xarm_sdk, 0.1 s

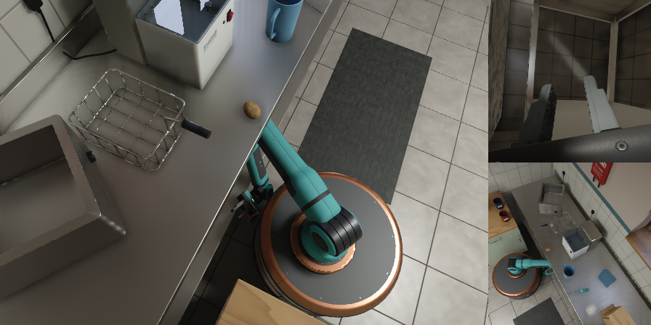R 328 -244 311, 79 41 46, 32 -91 26, 30. Camera 497 93 1744, -18 -36 -92, -94 33 6
arm.set_servo_cartesian([328.4, -244.3, 311.0, 29.8, -57.8, 173.5])
arm.set_gripper_position(235)

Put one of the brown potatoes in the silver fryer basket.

arm.set_servo_cartesian([342.7, -226.8, 308.8, 33.0, -59.4, 172.7])
